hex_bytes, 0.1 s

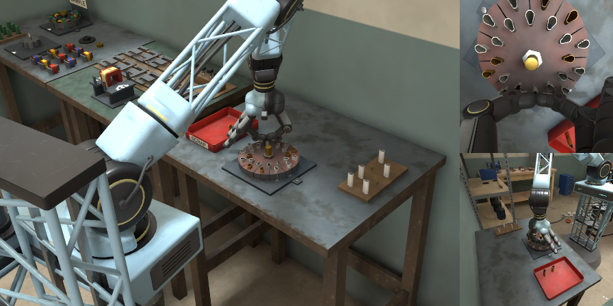R 49 933 1494, 1 100 1, -99 0 12, 0, tips 0 -11 155, 30 116 165, 0 7 158, -30 113 167. Camera 1814, -4 54 84, 100 7 0

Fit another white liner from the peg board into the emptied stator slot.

8017FC843800800800FFF8008008008007F4805800800800800800800
